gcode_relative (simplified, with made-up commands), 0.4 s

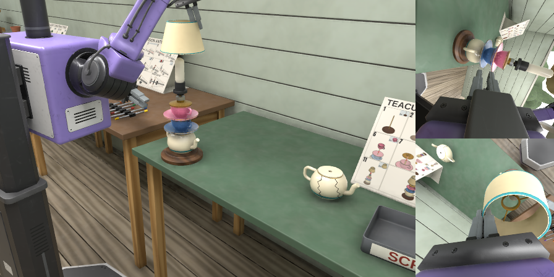R 490 -190 474, 18 -23 -96, -59 75 -29, 7. L 433 30 186, 8 -92 -39, 3 -39 92, 14. Base. Camera -458 -942 594, 74 55 -40, 60 -80 0

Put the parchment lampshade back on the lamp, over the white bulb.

T1 G91 G1 X-2.9 Y4.5 Z-5.2 A0.3 B-0.2 C1.1 S0.0
